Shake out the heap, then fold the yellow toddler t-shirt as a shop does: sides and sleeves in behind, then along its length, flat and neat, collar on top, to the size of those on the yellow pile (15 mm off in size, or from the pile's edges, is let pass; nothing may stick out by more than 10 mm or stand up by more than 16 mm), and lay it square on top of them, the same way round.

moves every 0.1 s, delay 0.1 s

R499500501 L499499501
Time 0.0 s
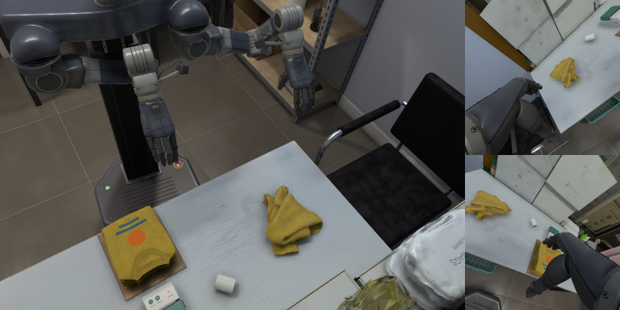C553 R471696410500600500541500409096t515488623i521606624m504606625r487607622l472604602e445700485 L561693455500600500459500591096t515512623i521394624m504394625r487393622l472396602e540699530

R498499500 L498499500
R496499500 L497499500 B500501500
R495499500 L495499499 B501503501
R494500500 L494499499 B502505502
R493500500 L493500498 B502506502
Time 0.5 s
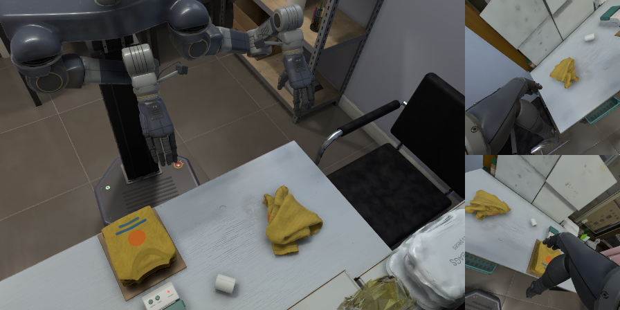C553 R470696410500600500541500409096t515488623i521606624m504606625r487607622l472604602e446700485 L560693455500600500459500591096t515512623i521394624m504394625r487393622l472396602e541699530

R491500499500501500500 L492500497500501500500 B502507502
R488499499 L490499497 B502508502
R487499499 L488499497 B503509503
R487500498500501500500 L487499497500501500500 B504510503
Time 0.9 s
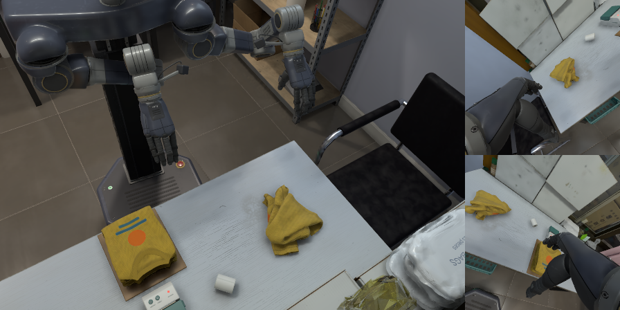C553 R471696410500600500541500409096t515488623i521606624m504606625r487607622l472604602e449700485 L561693455500600500459500591096t515512623i521394624m504394625r487393622l472396602e544699531

R486500498 L487499496 B504511504
R484500498500501500500 L486499495500501500500 B504512504
R483499498 L484499496 B504513504
R482499498500501500500 L483499495500501500500 B504514504
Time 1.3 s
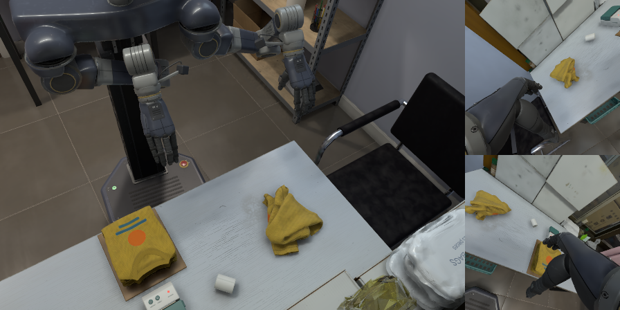C553 R471696410500600500541500409096t515488623i521606624m504606625r487607622l472604602e455700485 L561693455500600500459500591096t515512623i521394624m504394625r487393622l472396602e549699531

R481500498e502497500 L483499494e502497499 B504514505
R481500497500501500500e502496500 L483500495500501500500 B505514505
R481499497 L482500495 B505515505
R480499497500501500500 L481499494500501500500 B505516505
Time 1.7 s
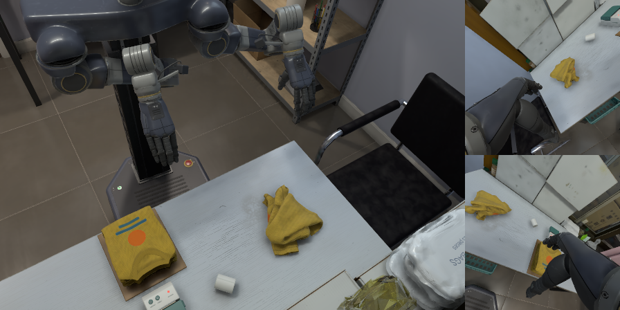C553 R471696410500600500541500409096t515488623i521606624m504606625r487607622l472604602e462699486 L561693455500600500459500591096t515512623i521394624m504394625r487393622l472396602e557697533

R480500498500501500500 L482499494 B505516505
R481500498500501500500 L482499494500501500500 B505515505
R480500497500501500500 L481499494500502500500 B505515505
R479499497500501500500 L481499494 B505515505
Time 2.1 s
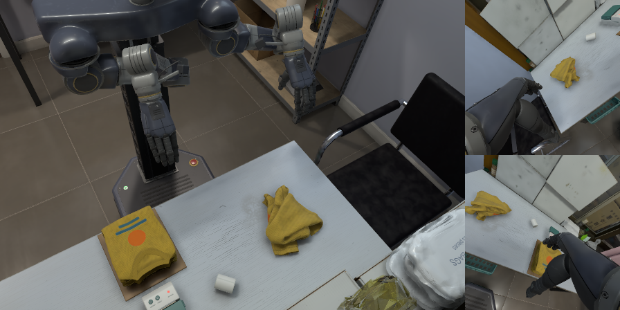C553 R471696410500600500541500409096t515488623i521606624m504606625r487607622l472604602e471698485 L561693455500600500459500591096t515512623i521394624m504394625r487393622l472396602e566696533

R481499498500501500500 L483499495 B504515505
R482500498 L484499495500501500500 B504515505
R482500498500501500500 L483499495e506492495 B505514504
R483499498 L484499495500501500500 B505513504
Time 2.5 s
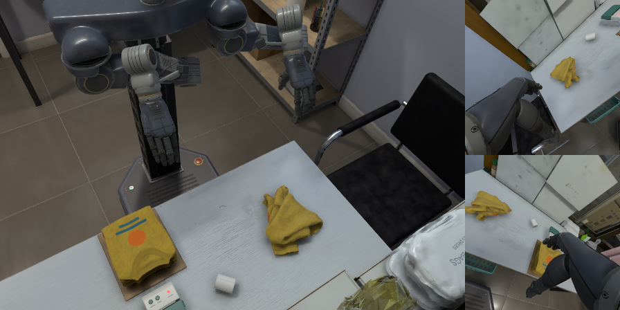C553 R471696411500600500541500409096t515488623i521606624m504606625r487607622l472604602e481695484 L561693456500600500459500591096t515512623i521394624m504394625r487393622l472396602e575693533

R484500497500501500500e505491497 L485500495500501500500 B504512504
R484500498 L486499495 B503512504
R486499499500501500500 L487499497499501500500 B503511503
R487499499 L488499498 B503510503
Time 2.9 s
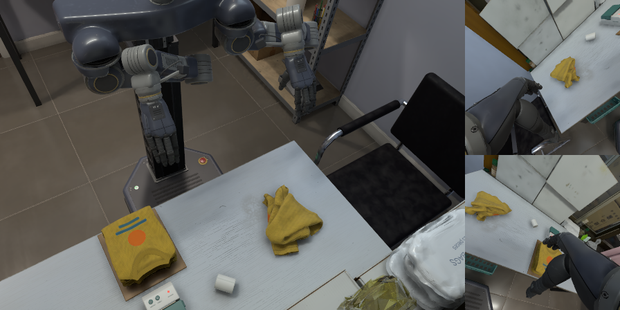C553 R471696410501600500541500409096t515488623i521606624m504606625r487607622l472604602e489691483 L562693455500600500459500591096t515512623i521394624m504394625r487393622l472396602e583689532

R489500499 L489499497 B503508503
R490500498500501501500 L490499496 B502507503
R491500499 L492499497500501500500 B502506502
R492500500 L493499499 B502505501
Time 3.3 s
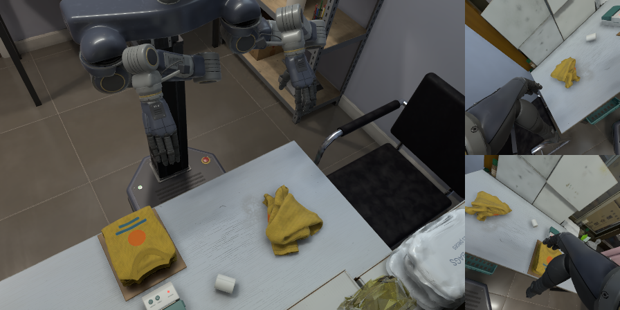C553 R472696411500600500541500409096t515488623i521606624m504606625r487607622l472604602e495689481 L562693456500600500459500591096t515512623i521394624m504394625r487393622l472396602e588687531

R495500500 L495500500 B501503501
R497499500 B500502501
R497499500 L497499500
hold
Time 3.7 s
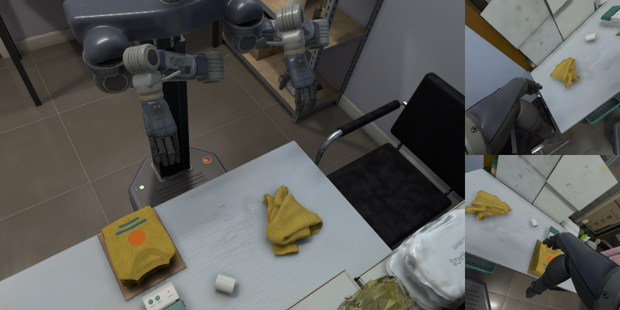C553 R472696411500600500541500409096t515488623i521606624m504606625r487607622l472604602e498687481 L562694456500600500459500591096t515512623i521394624m504394625r487393622l472396602e590687531

L499499500
hold
hold
hold
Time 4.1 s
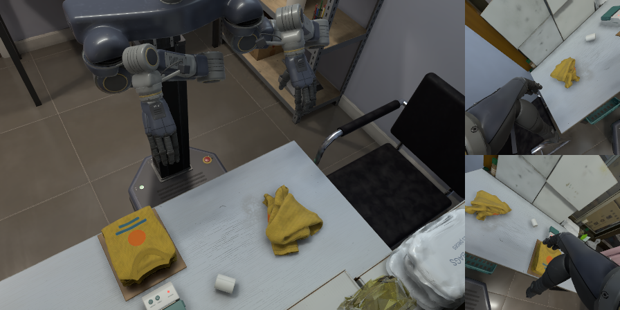C553 R472696411500600500541500409096t515488623i521606624m504606625r487607622l472604602e498687480 L562693456500600500459500591096t515512623i521394624m504394625r487393622l472396602e590687531

hold
R499499499
R499497496498501499500
R500494493496502497500e502505492
R501491490495503496500e503507486
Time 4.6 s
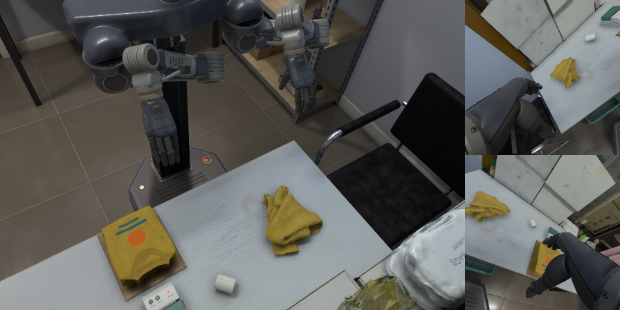C553 R472696410500600499540499409096t515488623i521606624m504606625r487607622l472604602e498687480 L562693456500600500459500591096t515512623i521394624m504394625r487393622l472396602e590687531

R502488486494504495500e505509482
R503485483492505494500e503508479
R503482481490505494500e503512476
R502479479489505494500e503512471
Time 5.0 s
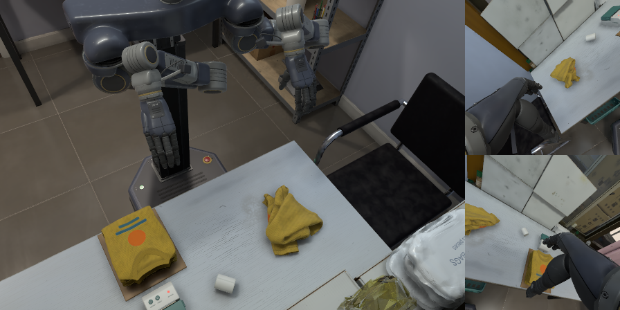C553 R474689402508599487533485407096t515488623i521606624m504606625r487607622l472604602e500690472 L562693456500600500459500591096t515512623i521394624m504394625r487393622l472396602e590687531

R502477478488505493500e501513467
R503475477487505493500e498516464
R503474477487504494500e497516463
R503473478487503494500e494516459
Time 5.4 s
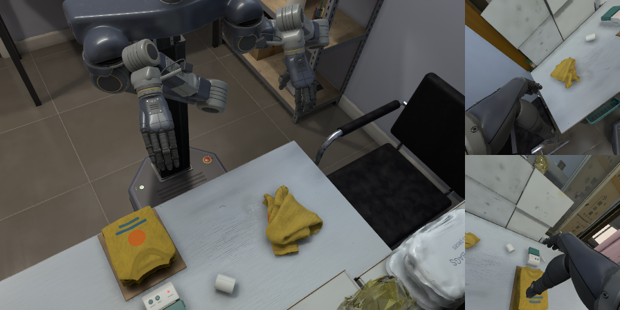C553 R476679391516594468524465409096t515488623i521606624m504606625r487607622l472604602e501696458 L562693456500600500459500591096t515512623i521394624m504394625r487393622l472396602e590687531

R504474479486502495500e489518457
R504477481487501497500e485519457
R505480482488500498500e480519456
R506484483490499499500e476519457
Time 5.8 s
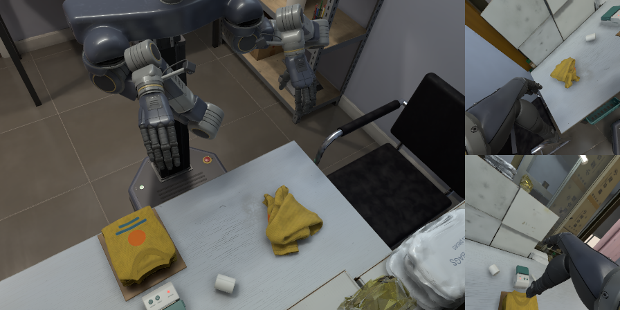C553 R479667381520584450519447418096t515488623i521606624m504606625r487607622l472604602e497703439 L562693456500600500459500591096t515512623i521394624m504394625r487393622l472396602e590687531

R507491484492498500500e471519460
R507497485495497501500e468519462
R506502486497497502500e465517464
R506505488498496503500e462515467
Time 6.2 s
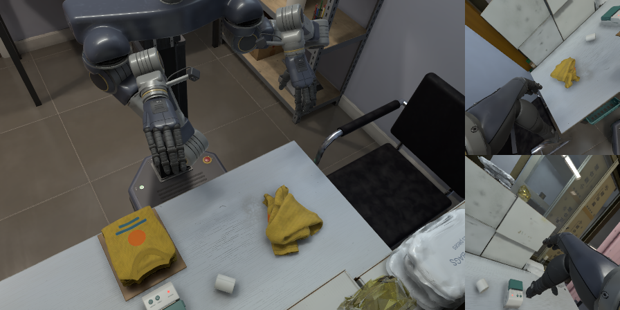C553 R483664374520579442523439424096t515488623i521606624m504606625r487607622l472604602e485712421 L562693456500600500459500591096t515512623i521394624m504394625r487393622l472396602e590687531

R515506492498492505500e461512470
R532503499496484508500e464506472
R547499508494478510500e469499474
R553498516494475510500e474493475
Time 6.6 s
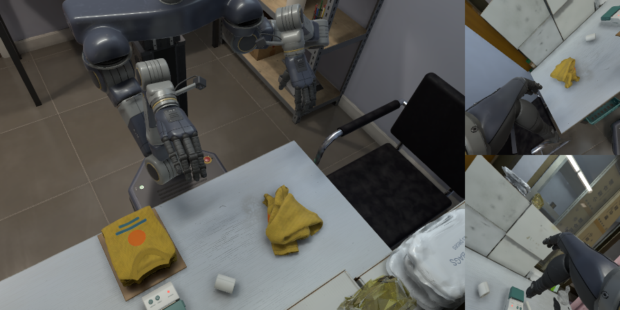C553 R494666371522578442542439433096t515488623i521606624m504606625r487607622l472604602e468716407 L562693456500600500459500591096t515512623i521394624m504394625r487393622l472396602e590687531

R551503520496475509500e476490476
R545511522499477508500e475488477
R538519522502479509500e475487479
R531526521506481510500e475487481
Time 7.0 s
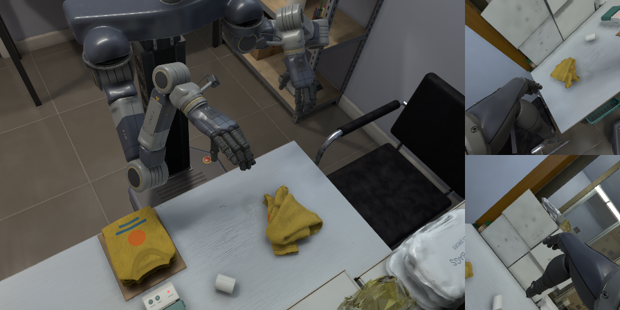C553 R514669379529579446568444453096t515488623i521606624m504606625r487607622l472604602e457712396 L562693456500600500459500591096t515512623i521394624m504394625r487393622l472396602e590687531

R523532520509484511500e475486484
R515536518511487511500e475487486
R508537516512490511500e476488488
R502536513513493510500e478488490
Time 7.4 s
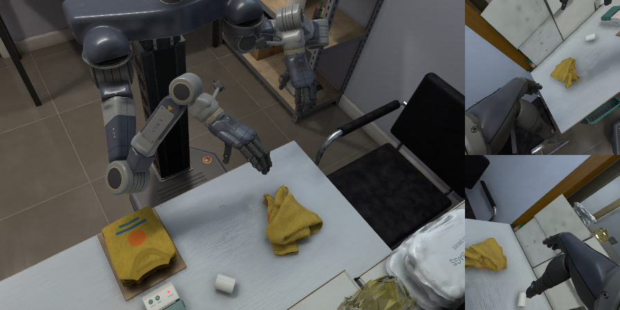C553 R525686389523591466587466466096t515488623i521606624m504606625r487607622l472604602e446706388 L562693456500600500459500591096t515512623i521394624m504394625r487393622l472396602e590687531

R498534511513495510500e479489491
R495532509513497509500e481490493
R493528508512499508500e483492495
R492523507510500507500e486493496
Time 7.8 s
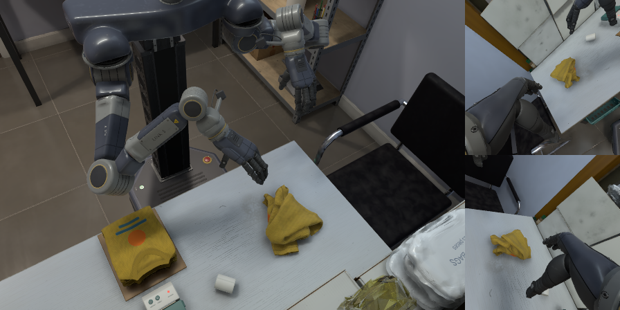C553 R523702394509599486593487466096t515488623i521606624m504606625r487607622l472604602e437701384 L562693456500600500459500591096t515512623i521394624m504394625r487393622l472396602e590687531

R492518505509500506500e489494497
R493514503507501504500e491496498
R495509503505501503500e495498499
R497504502e497498499
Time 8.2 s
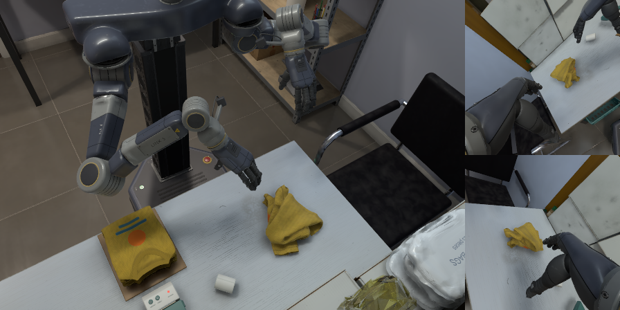C553 R520710396501600498593499464096t515488623i521606624m504606625r487607622l472604602e432698383 L562693456500600500459500591096t515512623i521394624m504394625r487393622l472396602e590687531

R498501501e498498499
hold
hold
hold
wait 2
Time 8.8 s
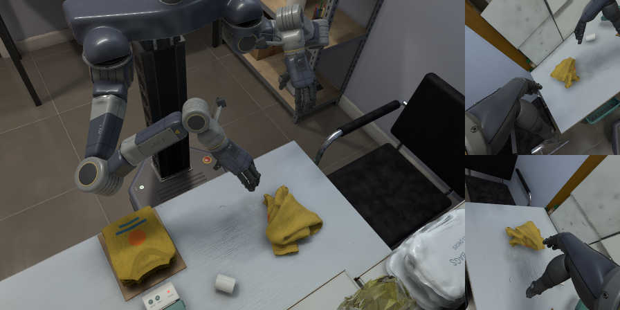C553 R520710397500600500593500464096t515488623i521606624m504606625r487607622l472604602e431697382 L562693456500600500459500591096t515512623i521394624m504394625r487393622l472396602e590687531

hold
R498499501
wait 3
B501504501
B505516505
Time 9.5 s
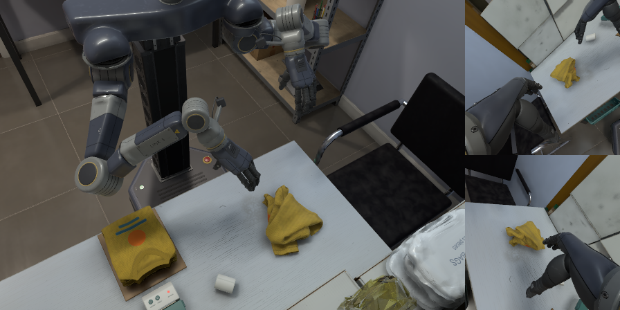C553 R519710397500600500593500464096t515488623i521606624m504606625r487607622l472604602e431698382 L562693456500600500459500591096t515512623i521394624m504394625r487393622l472396602e590687531

B510529509
B512536510
B511532509
B506519506
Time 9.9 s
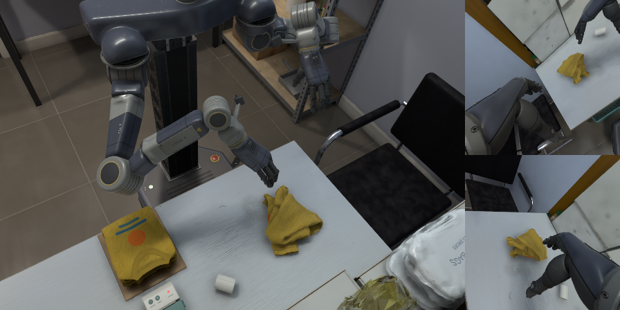C553 R536711401500600500594500467096t515488623i521606624m504606625r487607622l472604602e444698384 L576694461500600500457500590096t515512623i521394624m504394625r487393622l472396602e600687536

hold
hold
R493499499
hold
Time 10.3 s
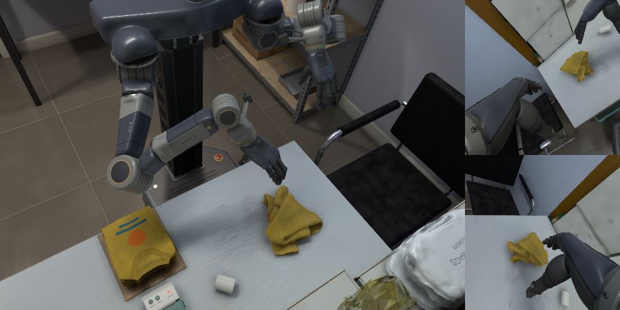C553 R537710401500600500594499467096t515488623i521606624m504606625r487607622l472604602e450698385 L578693462500600500456501590096t515512623i521394624m504394625r487393622l472396602e605686538

hold
hold
hold
hold
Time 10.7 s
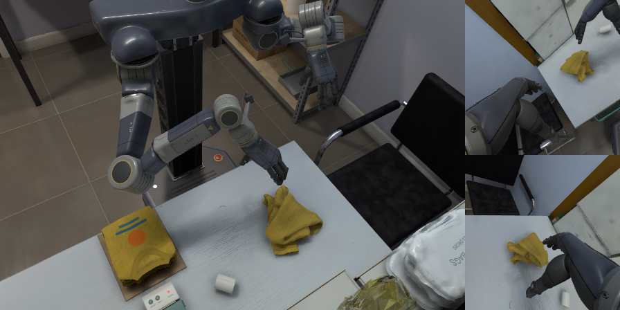C553 R539710402500600500595500467096t515488623i521606624m504606625r487607622l472604602e450698384 L579694462500600500456500590096t515512623i521394624m504394625r487393622l472396602e605687538

hold
R500500500t500501500i500499500m500499500r500499500
R507502501500499500500t500504501i500498501r500498500l500499501
R513504501500498500500t500512503i500493502m500494500r500496500l500497502
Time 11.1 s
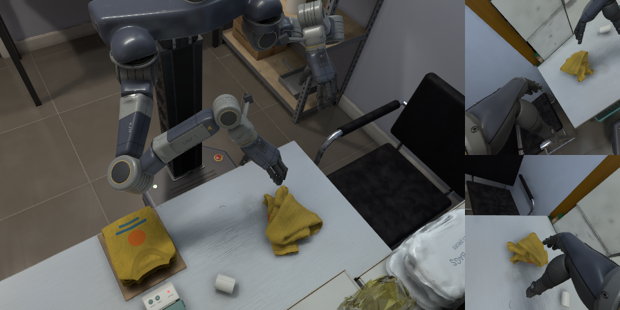C553 R539711402500600500595500468096t515489623i521605624m504606625r487606622l472604602e450698384 L579693462500600500456500590096t515512623i521394624m504394625r487393622l472396602e605687538

R518506501500498500500t500502501i500497501m500496500
R520509501500497500500t500502500i500496500m500497500r500497500
R522511501500496499500t500501500i500499500r500496500l500497502
R523513501500496499500t500510501i500496501m500498500r500494500l500496502
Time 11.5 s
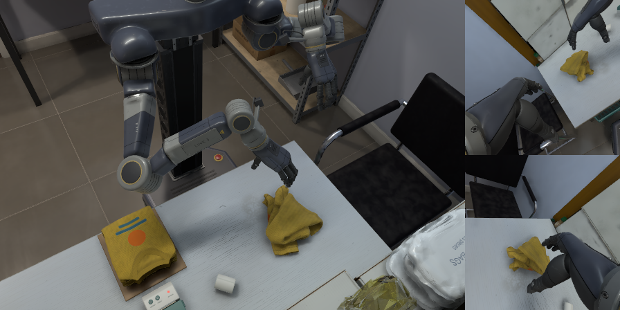C553 R548714402500600500596500472090t515495625i521599626m504601625r488602622l472601604e456698385 L579693462500600500456500590096t515512623i521394624m504394625r487393622l472396602e605687538

R523515501500496500500t500503500i500496500m500495500
R522517501500496500500t500501499i500493499m500491500r500495500l501495502
R520519501500496499500t500500499i500499499m500495500r500495500l500498501e510504504
R517520501500496499500t500506499i500497499m500495500r500495500l500496502
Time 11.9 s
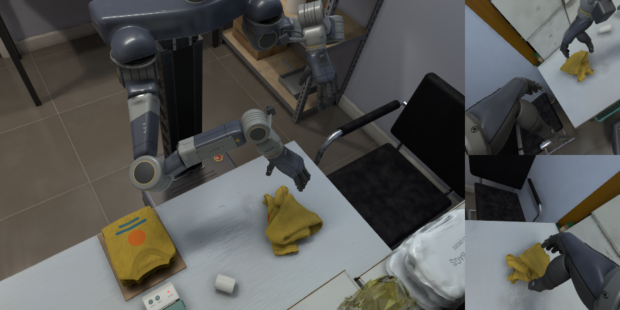C553 R558721402499600500598501478079t515499625i521593626m504594625r488595622l472596607e463700387 L579693462500600500456500590096t515512623i521394624m504394625r487393622l472396602e605687538

R513520500500496499500t500504500i500495500m500495500r500495500l500494502
R510521500500496499500t500505500m500495500r500495500
R508521501500497499500t500505500i500494500m500495500r500495500l500496501
R505520501i500495500m500495500r500495500l500494500
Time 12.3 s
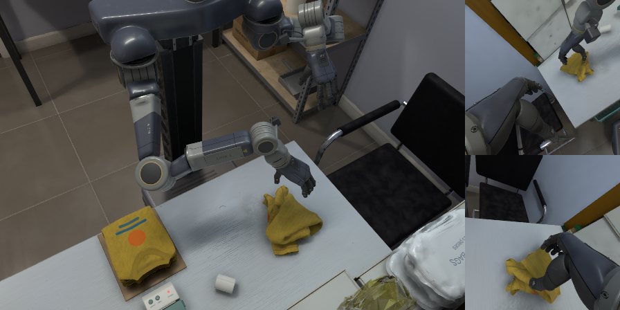C553 R564731402500600501599500484068t515505624i521588625m504589625r488588622l472589609e465703389 L579693462500600500456500590096t515512623i521394624m504394625r487393622l472396602e605687539

R503520501t500504500i500495500m500495500r500495500
R502519501t500504500i500495500m500495500r500495500l500496500
R501517501t500501500i500499500m500499500e499505502
R499514500t500509500i500495500m500498500
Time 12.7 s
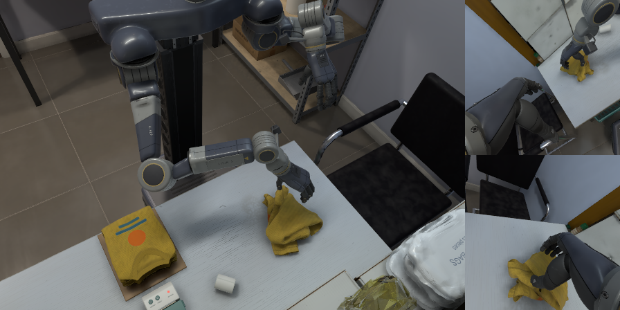C553 R566740403500600501599500484056t515511624i521582625m504583625r488582622l472583609e466707391 L579693462500600500456500590096t515512623i521394624m504394625r487393622l472396602e605687539

Rt500503500i500499500m500498500
R499502500t500507500i500496500m500497500
Rt500498500i500501500m500499500
hold
